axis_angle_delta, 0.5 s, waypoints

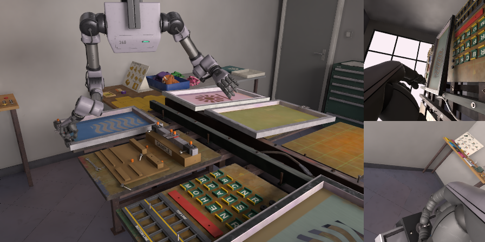R 206 -380 38, 0 1 -100, -53 -85 -1, 0, tips 15 36 108, 22 55 110, 5 45 63, -12 43 56, -28 39 51. L 427 413 282, 42 53 -74, -90 36 -26, 96, tips 15 12 123, 26 -105 124, 5 -106 125, -16 -106 122, -40 -102 103. Base. Camera 1662 -146 668, -90 23 -36, 25 97 0

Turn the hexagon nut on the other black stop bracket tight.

right position: 0.1 -0.3 -0.1; rotation: 0.00 0.00 1.00 36.1; gripper: 0.1; thumb: 0.0 -0.1 0.0; index: 0.0 0.2 0.0; middle: 0.0 0.0 0.0; ring: 0.0 0.0 0.0; little: 0.0 -0.1 0.0
left position: 0.0 0.0 0.0
base: 0.0 0.0 0.0
